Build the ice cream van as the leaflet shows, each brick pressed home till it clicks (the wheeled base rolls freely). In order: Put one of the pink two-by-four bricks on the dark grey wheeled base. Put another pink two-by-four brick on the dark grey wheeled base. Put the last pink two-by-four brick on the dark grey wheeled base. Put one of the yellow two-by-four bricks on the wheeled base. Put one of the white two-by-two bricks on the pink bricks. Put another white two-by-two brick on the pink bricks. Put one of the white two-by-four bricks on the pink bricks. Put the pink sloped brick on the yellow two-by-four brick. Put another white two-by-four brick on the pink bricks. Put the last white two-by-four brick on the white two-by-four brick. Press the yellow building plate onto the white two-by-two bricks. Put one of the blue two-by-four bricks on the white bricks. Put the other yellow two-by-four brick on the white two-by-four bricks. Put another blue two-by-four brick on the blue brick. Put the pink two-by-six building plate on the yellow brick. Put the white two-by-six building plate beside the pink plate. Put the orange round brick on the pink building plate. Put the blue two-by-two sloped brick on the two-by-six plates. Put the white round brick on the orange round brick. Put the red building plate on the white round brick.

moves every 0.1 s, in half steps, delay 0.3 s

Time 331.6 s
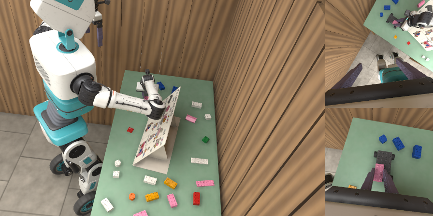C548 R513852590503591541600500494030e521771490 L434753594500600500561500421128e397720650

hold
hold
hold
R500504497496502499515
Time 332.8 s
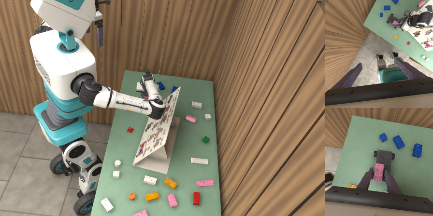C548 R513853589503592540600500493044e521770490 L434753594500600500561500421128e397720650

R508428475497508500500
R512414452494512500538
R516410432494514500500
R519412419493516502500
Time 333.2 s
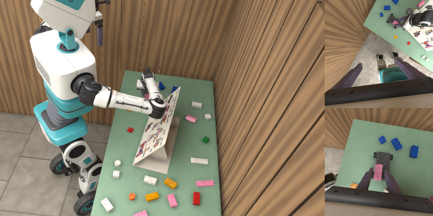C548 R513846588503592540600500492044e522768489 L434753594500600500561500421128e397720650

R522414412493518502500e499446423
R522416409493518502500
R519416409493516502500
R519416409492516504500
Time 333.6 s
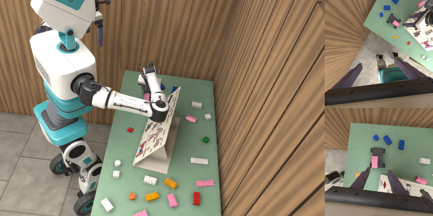C548 R517825572507593535598500480076e524758476 L434753594500600500561500421128e397720650

R521414407492516504500
R521416407492516504500
R520420405493518502500
R523428399493518502500
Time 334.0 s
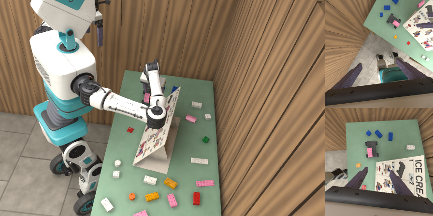C548 R522806552510595530595500468082e520748459 L434753594500600500561500421128e397720650

R525442390493516505500
R527456384493516505500
R528474380492518504500
R528486377492518504500
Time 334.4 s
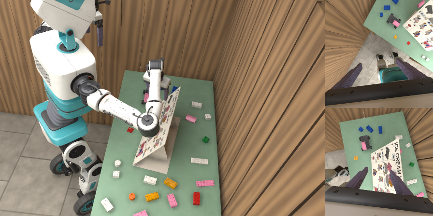C548 R527789530513596525590499456082e513743443 L434753594500600500561500421128e397720650

R528494374493518505500
R528500374493516505500
R528502374495516503500e439514454
R527502376495518503500e442514467
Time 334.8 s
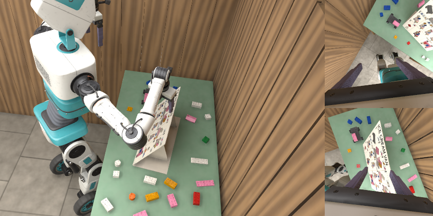C548 R533784504513597519583500445082e500744427 L434753594500600500561500421128e397720650

R527500376495518503500e450510473
R527500376493516505500e457506479
R527502376493516505500
R528508377493518505500e463484485 Le499500502
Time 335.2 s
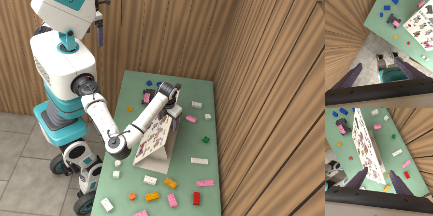C548 R538784476512598514575501434082e485747417 L434753594500600500561500421128e397721649

R527524381495518503500e466478487
R526542389495518503500
R522572406495518503500
R517596428495516503500
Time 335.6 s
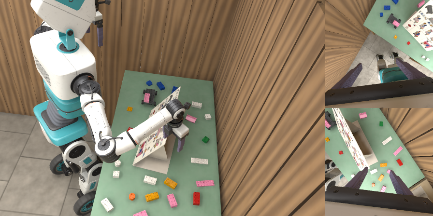C548 R544786449509599510566501425082e476747412 L434753594500600500561500421128e397720650

R511612447495516503500
R510620461495518503500e503504500
R508622465495518503500e513508503
R509620468495516503500e523508507
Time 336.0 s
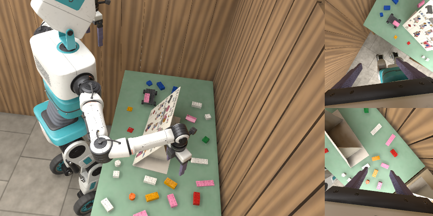C548 R548803429507600506556501417082e471745411 L434753594500600500561500421128e397720650

R507620470496516505500e533506510
R505618473497516503500e542506515
R504606477497514503500e541508519 Le500500500
R504590483497512503500
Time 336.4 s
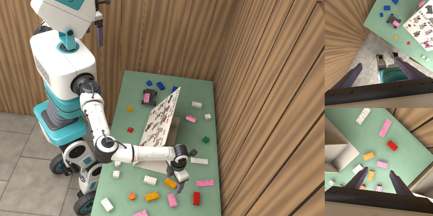C548 R549830422503600502545501411082e473746412 L434753594500600500561500421128e397720650

R503566490497510500500
R500544494
R500520497498502499500
hold
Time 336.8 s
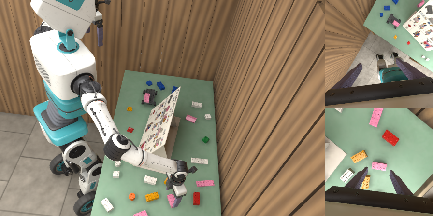C548 R550852417500600501535501407082e484748416 L434753594500600500561500421128e397720650

hold
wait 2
R506506508
R512512513502498501500
R509516511
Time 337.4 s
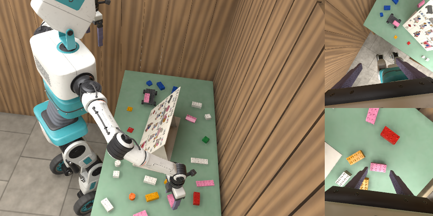C548 R550855416500600500534499406082e486748418 L434753594500600500561500421128e397720650

R503520503
R498520499
R501518498
R500512500
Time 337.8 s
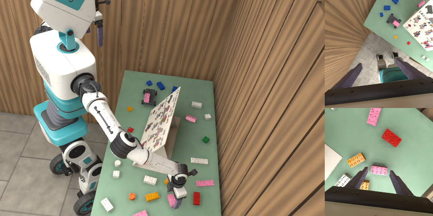C548 R552858418500600500535500406082e490749420 L434753594500600500561500421128e397720650

R502506501
hold
hold
R498500499500500500460
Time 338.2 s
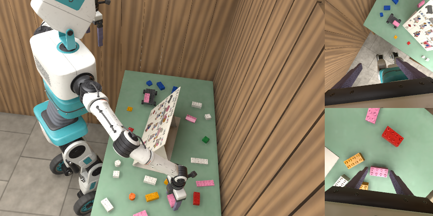C548 R552861418500600500535500406082e492749421 L434753594500600500561500421128e397720650

R498500499500500500460
R500500500500500500460
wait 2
R500500500500500500460
R500500500500500500490
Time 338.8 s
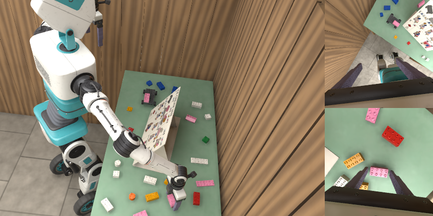C548 R552862418500600500535500406082e492749422 L434753594500600500561500421128e397720650

R500500500500500500490
R500500500500500500490
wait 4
R499478502
R499452502500498500500
R498426512500488500500
R496408523500476500500
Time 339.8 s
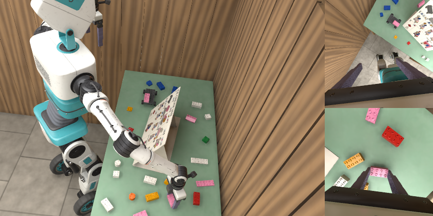C548 R552862418500600500535500406062e492749422 L434753594500600500561500421128e397720650

R493396533500468500500
R491390545500464503500
R491390550500462503500
R492392553502462501500
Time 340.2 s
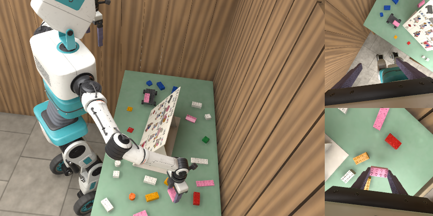C548 R552846421501600500543500410062e483747416 L434753594500600500561500421128e397720650

R489392553502462501500e493502496
R488390555500462503500e503506503
R489390556499462502500e516502509
R491394558500460503500e528500513
